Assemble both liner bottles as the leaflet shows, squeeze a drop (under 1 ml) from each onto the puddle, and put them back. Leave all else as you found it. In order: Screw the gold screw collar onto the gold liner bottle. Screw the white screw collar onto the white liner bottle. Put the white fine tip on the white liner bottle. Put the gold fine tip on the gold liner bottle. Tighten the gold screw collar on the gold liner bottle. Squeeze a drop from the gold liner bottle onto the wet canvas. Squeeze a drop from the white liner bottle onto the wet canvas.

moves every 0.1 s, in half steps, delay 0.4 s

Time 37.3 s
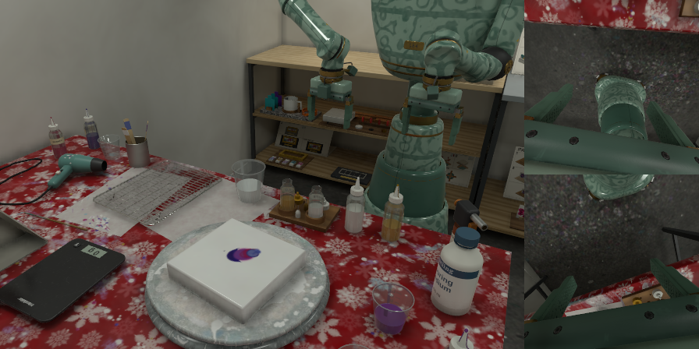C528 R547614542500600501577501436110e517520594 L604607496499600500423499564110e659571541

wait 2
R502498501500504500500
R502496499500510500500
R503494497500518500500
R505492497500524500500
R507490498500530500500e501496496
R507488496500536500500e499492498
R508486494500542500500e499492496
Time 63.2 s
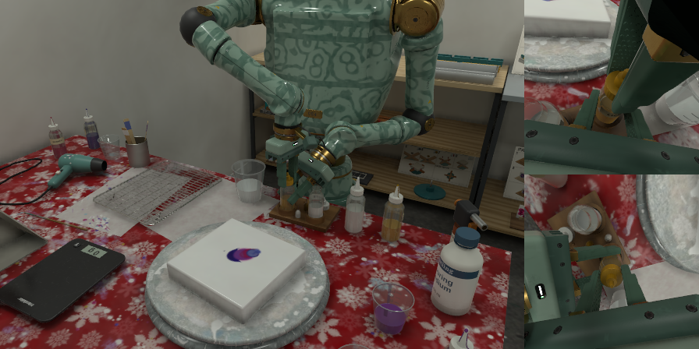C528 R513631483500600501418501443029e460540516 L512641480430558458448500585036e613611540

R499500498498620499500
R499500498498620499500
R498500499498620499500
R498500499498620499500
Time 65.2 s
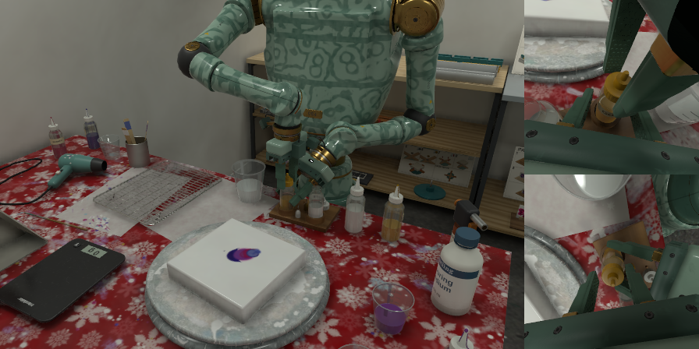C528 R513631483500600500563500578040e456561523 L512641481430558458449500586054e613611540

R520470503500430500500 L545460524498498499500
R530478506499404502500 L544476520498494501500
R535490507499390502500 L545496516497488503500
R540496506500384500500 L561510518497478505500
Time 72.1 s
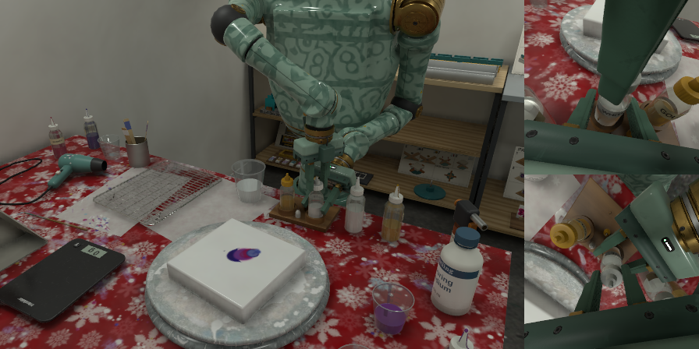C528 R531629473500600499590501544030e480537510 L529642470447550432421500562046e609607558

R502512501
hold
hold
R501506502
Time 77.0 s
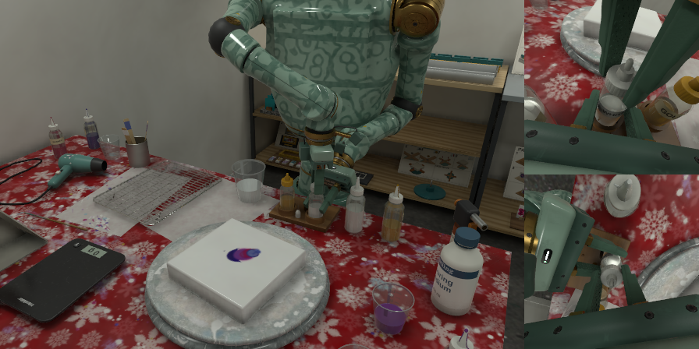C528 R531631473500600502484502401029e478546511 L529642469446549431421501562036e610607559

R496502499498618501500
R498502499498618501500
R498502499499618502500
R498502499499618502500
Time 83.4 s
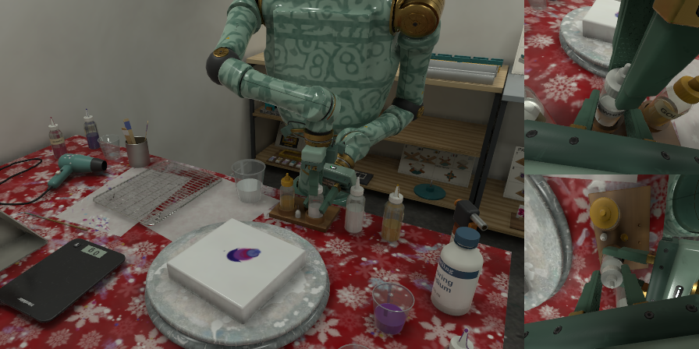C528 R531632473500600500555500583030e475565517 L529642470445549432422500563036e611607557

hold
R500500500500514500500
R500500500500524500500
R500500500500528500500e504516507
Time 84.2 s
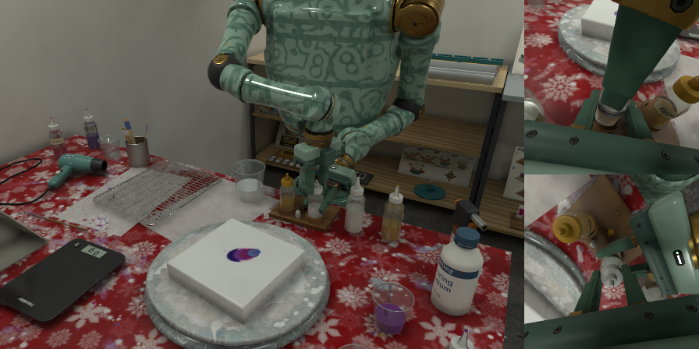C528 R531632473500600500585500552030e475569519 L529642470445550433422500563036e611607557

R500500500500504500511 L500500500500496500518
hold
hold
hold
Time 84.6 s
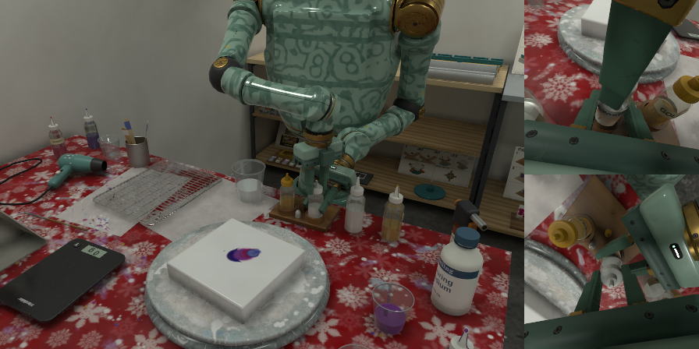C528 R531632473500600500587500549029e476570519 L529642470445550433423500563036e611607557

R500496500 L504496501
R499488502501496498500 L511486513
R495480503505488497500 L522476526
R484474504512470493500 L530466537
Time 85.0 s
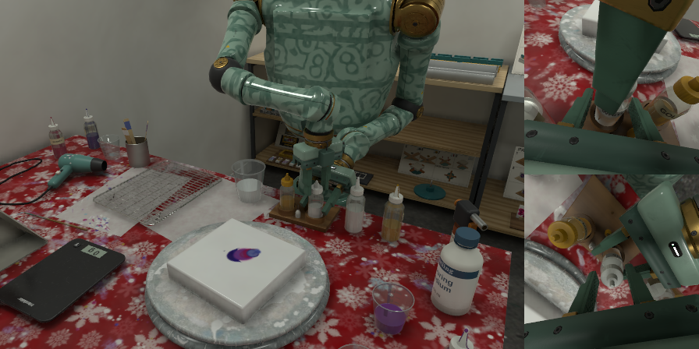C528 R531632473500600500588500548040e476570519 L529642470446550432422500562054e610607558

R473476507518450486482 L531462539
R463498509522440479500 L520468528
R459522508521438476500 L509476513
R467544506515454481500 L503480505
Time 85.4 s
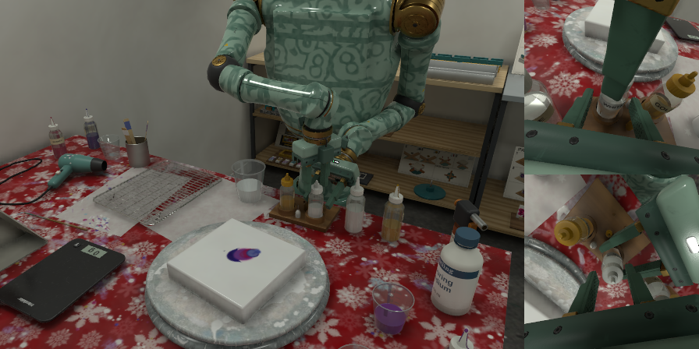C528 R529628474503600505582495557040e474567518 L533638475446550432422500562054e614604563

R480554505509472490500 L503480503
R493546504503488495500 L503486503
R498530501
R500516500
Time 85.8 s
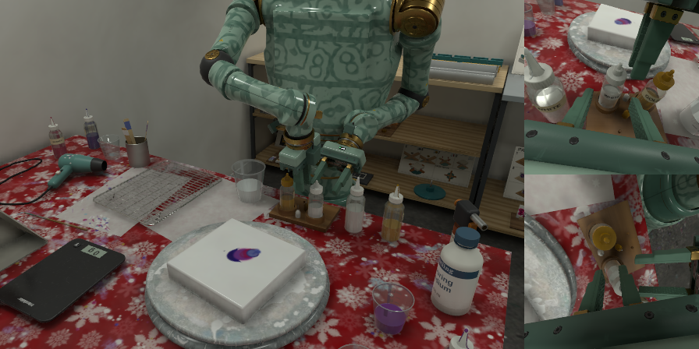C528 R522632475512597522551475582022e471566519 L536632478446550432422500562054e617601567

R500504500499500502500
hold
hold
R502518501
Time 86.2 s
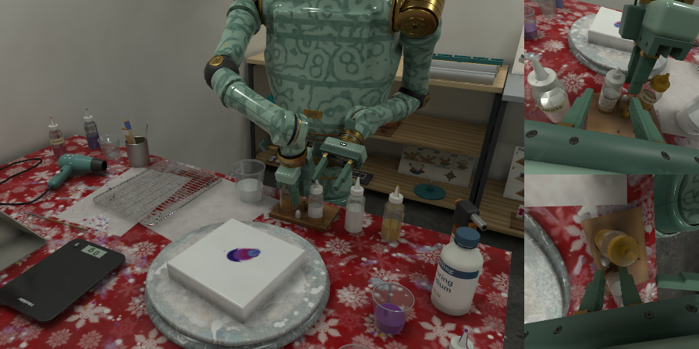C528 R521639476514596525545472585022e473569520 L537630479446550432422500562054e617601568

R504534501
R504540501
R500536500
R500530500
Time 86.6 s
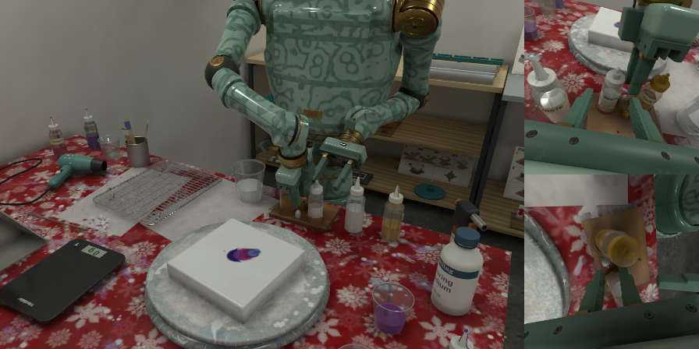C528 R521642476513596525546472584022e474570520 L537630479446550432422500562054e617601568

R500520500
R500512500
R500506500
R500502500
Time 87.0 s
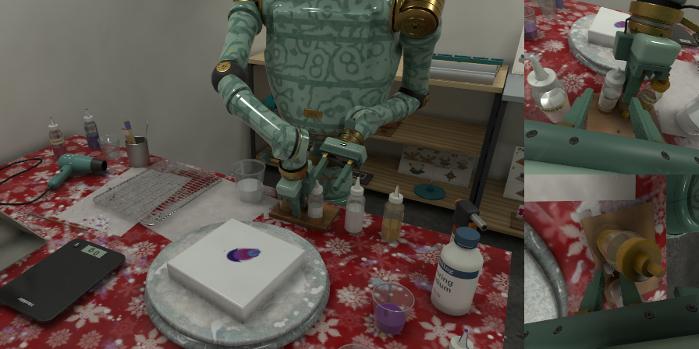C528 R521649476513596525546472585022e478573520 L537630479446550432421500562054e617601568

hold
R500500500500500500478
hold
hold
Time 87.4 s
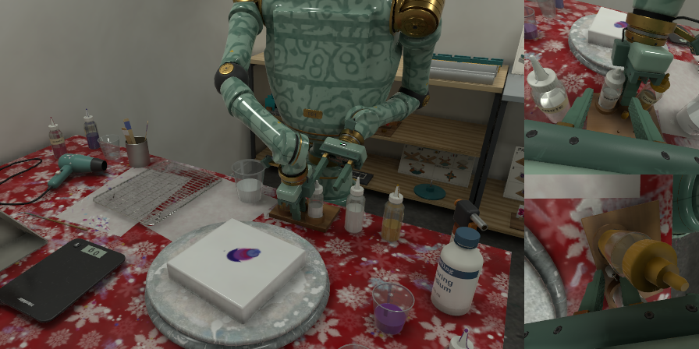C528 R521650476513596525545472585022e479574521 L537630479446550432421500562054e617601568

hold
R500500500
R500490500
R500476500
R499456502e477488500
R499438502
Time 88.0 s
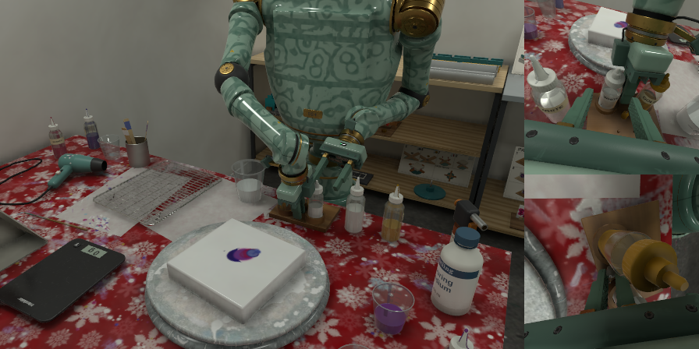C528 R521650476513596525545472585012e479574521 L537630479446550432422500562054e617601568

R502426501500500500500
R504422499498500499500
R513422497493500504500
R524426496485500509500
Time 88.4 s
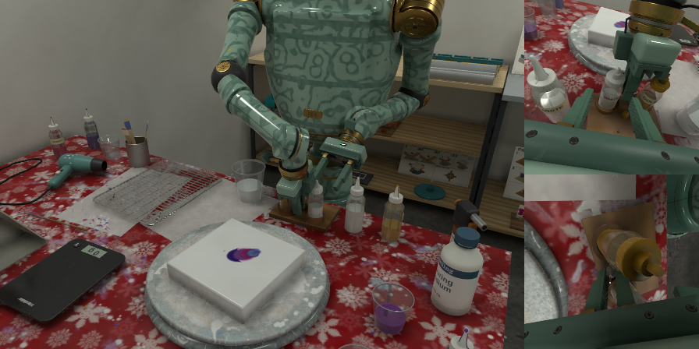C528 R521644476513596524546473585012e474571520 L537630479446550432422500562054e617601568

R537440491478500513500
R544460489473500516500
R539482492476500512500
R527498493483500508500
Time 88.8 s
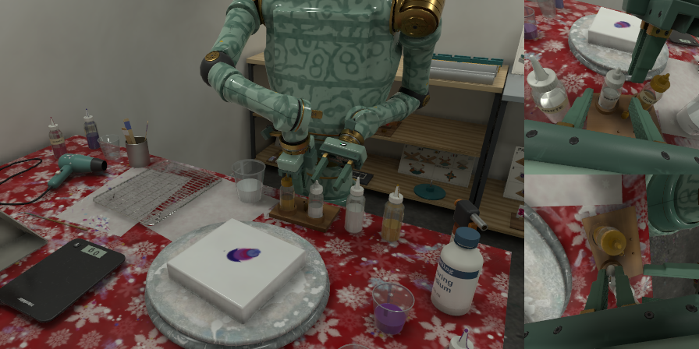C528 R524625475510598518546480586012e470563518 L537630479446550432422500562054e617601568

R514502495491500504500
hold
hold
hold
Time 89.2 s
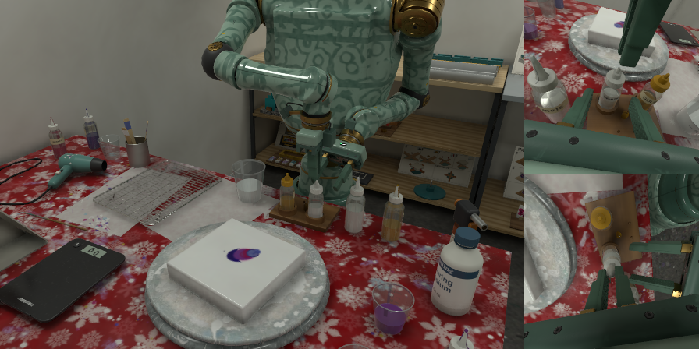C528 R531620473501600503548497588012e474560515 L537630479446550432422500562054e617601568

R499504502
R498508501
R498510501
R500510500
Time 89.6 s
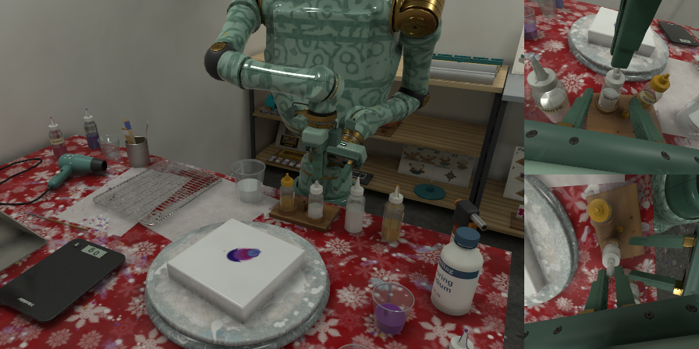C528 R532620473500600500548500588012e474560515 L537630479446550432422500562054e617601568

R500508500
R500506500
R500506500
R500506500
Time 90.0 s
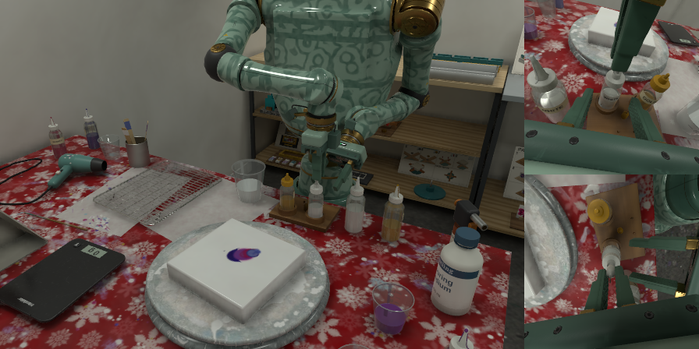C528 R532623473500600500547500588012e474561516 L537630479446550432422500562054e617601568

hold
hold
R499512502
R499518502
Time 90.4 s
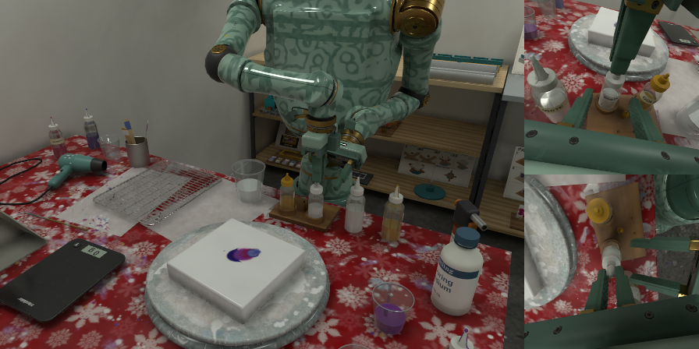C528 R532623473500600500547500588012e474562516 L537630479446550432422500562054e617601568

R500522500
R500524500
R499518502
hold
R498510501
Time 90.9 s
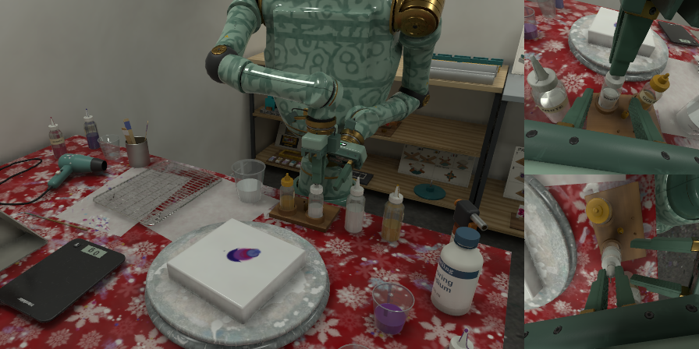C528 R532625473500600500547500588012e475563516 L537630479446550432422500562054e617601568

R498504501
R500498500
R500492500
hold
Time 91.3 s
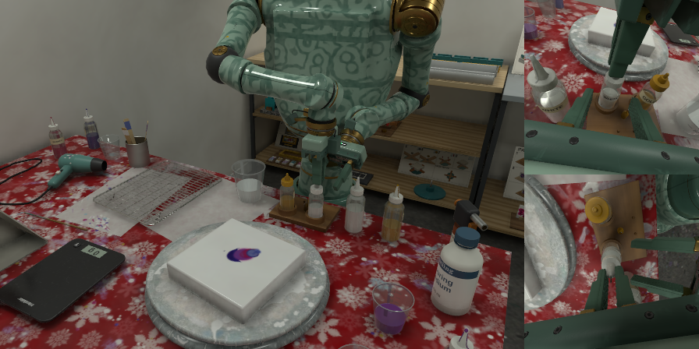C528 R532625473500600500547500588012e475563516 L537630479446550432422500562054e617601568

hold
hold
R500502500
R500504500500500500513
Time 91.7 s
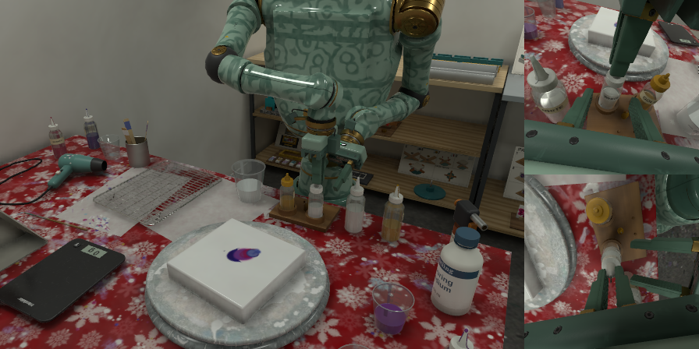C528 R532624473500600500547500588012e474562516 L537630479446550432422500562054e617601568

hold
hold
R501500502
R501498502500498500500 L501500504500502500500
R499488502499492502500 L508504523502510499500
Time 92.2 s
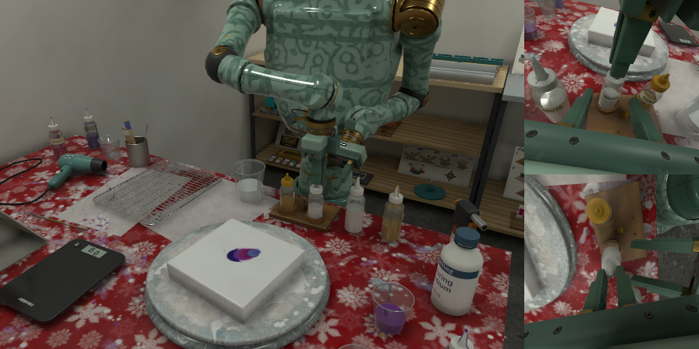C528 R532625473500600500547500588025e474562516 L537630479446550432422500562054e617601568

R497474503498482501500 L517510546503520497500
R496460509493458502500 L531518572506532493500
R493454517490432506500 L536522590508540492500
R490466522489408512500 L532518581506538493500
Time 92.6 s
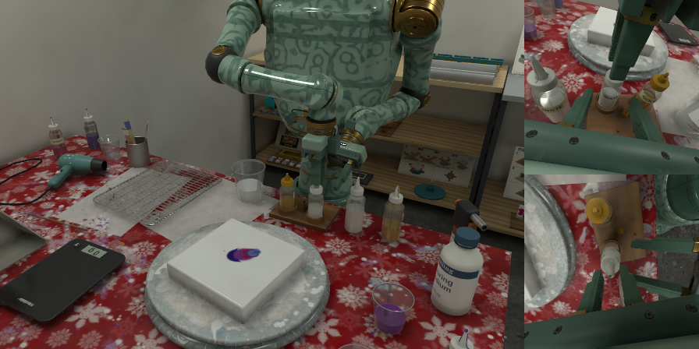C528 R532624473500600500545500589025e474562516 L537631481445551434423500564054e620600567

R488486524488392515495 L525514560505528497500
R485512525487386519500 L512508534502516499500
R487536527488386524495 L503504511
R489558526491394527500
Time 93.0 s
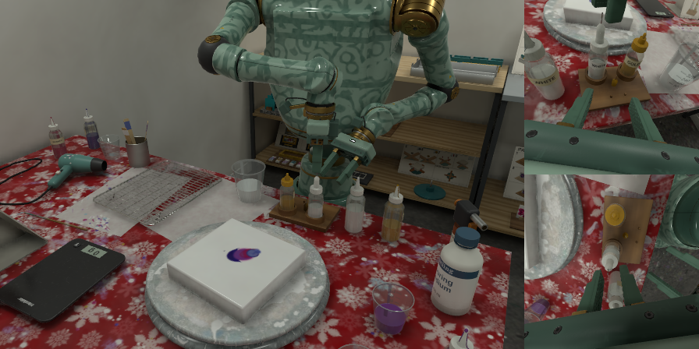C528 R530616476497600493500507600025e469553515 L544634497433556452442501581054e642593561

R490574522493404525500
R493580517495428519500
R495574511496454514500
R497556505498478508500
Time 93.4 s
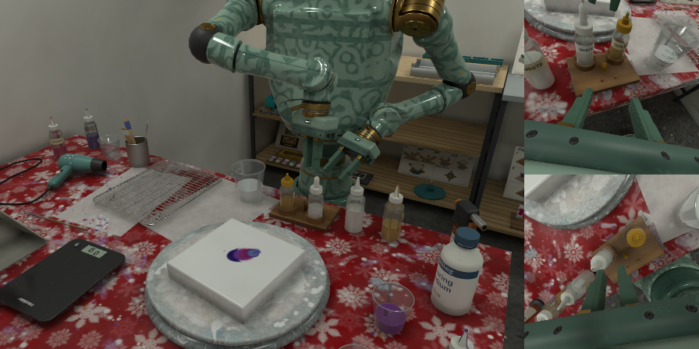C528 R527622481493598480425508565018e466548515 L546636501430557457448500585054e647590559

R499538502499492502500
R499518502
hold
hold
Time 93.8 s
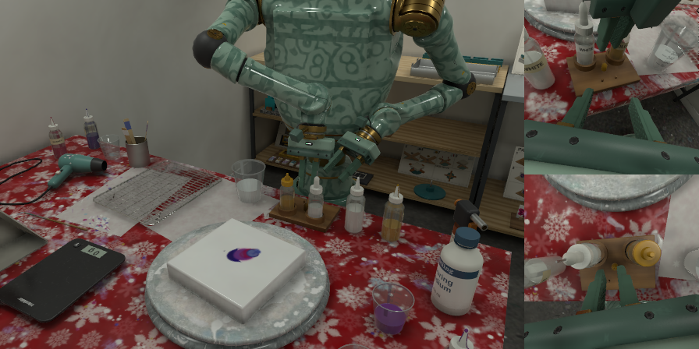C528 R526639484491596474405500531018e468554515 L546636501430557457448500585054e647590559

hold
hold
hold
R500516500500502500500
R500534500
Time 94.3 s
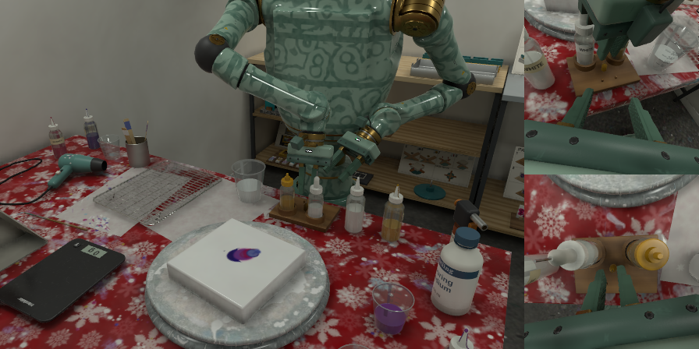C528 R526640484492596474405500531018e468555515 L546636501430557457448500585054e647590559

R500542500
R500538500
R502528501
R500518500
R500512500
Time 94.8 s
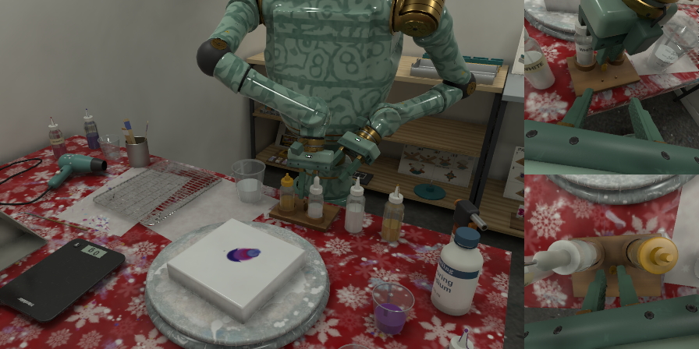C528 R526647484491596475405500532018e470559516 L546636501430557457448500585054e647590559

R500508500
hold
hold
R499498502500500500482
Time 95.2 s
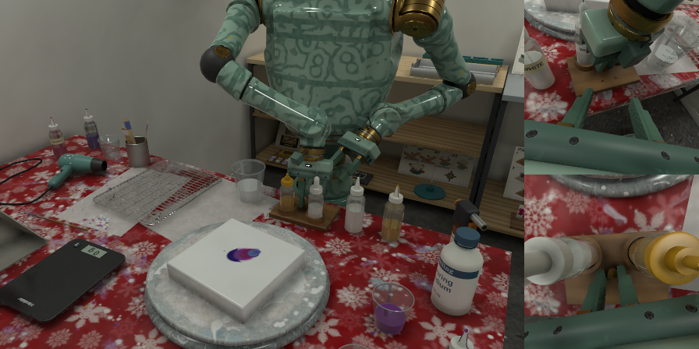C528 R526651484491596474405500532018e471563517 L546636501430557457448500585054e647590559

hold
R500500500
hold
R502498501
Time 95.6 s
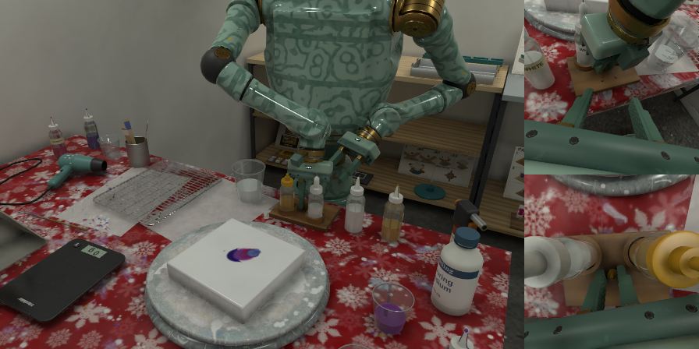C528 R526652484491596474405500532011e471563517 L546636501430557457448500585054e647590559

R500486500
R500470500 L498498499
R500448500 L486494492
R498430501 L468490481
R492418500 L446484469
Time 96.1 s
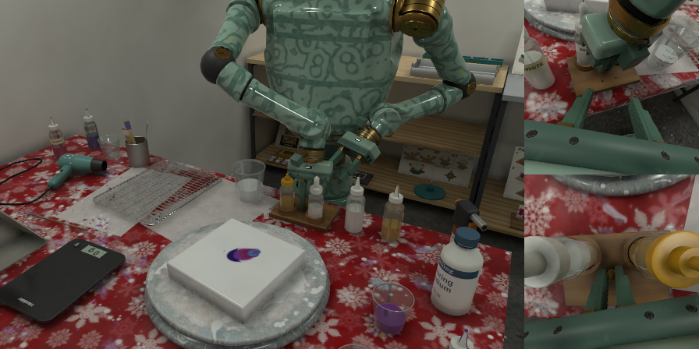C528 R526651484491596474405500532012e471562517 L546636501430557457448500585054e647590559

R482414499500498500500 L430478459e437558457
R461422498500492500500 L422474452e424558451
R443434495500488500500 L425476453
R447456496500490500500 L439480465
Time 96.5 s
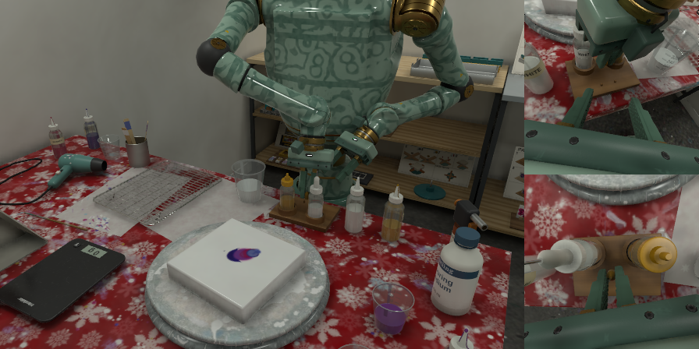C528 R526639484492596474405500532012e467553515 L541634498430557457448500585054e641596556

R461478498502492501500 L459486477
R480492497 L480492489
hold
L500498500
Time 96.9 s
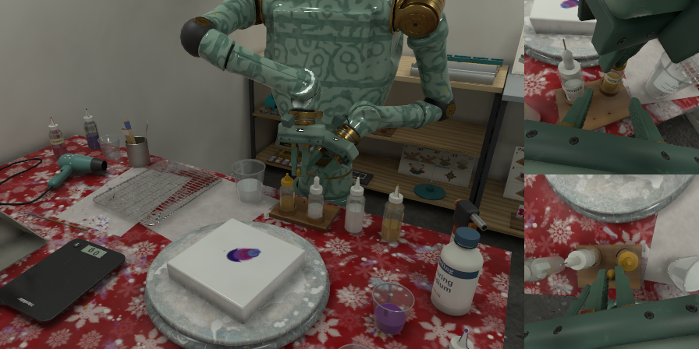C528 R516623483494596473403501525012e456542518 L524629488430557457448500585054e625606547

hold
hold
R499502502
R499506502
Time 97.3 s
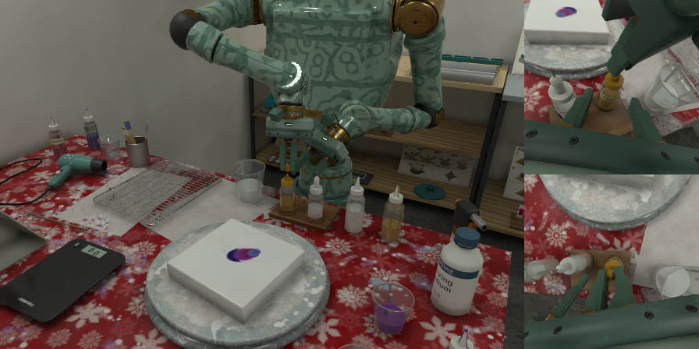C528 R513622483494596474403500523012e454541519 L521628486430557457448500585054e622608545

R499508502
R500506500
R500506500
R500506500
R499506502
R499504502
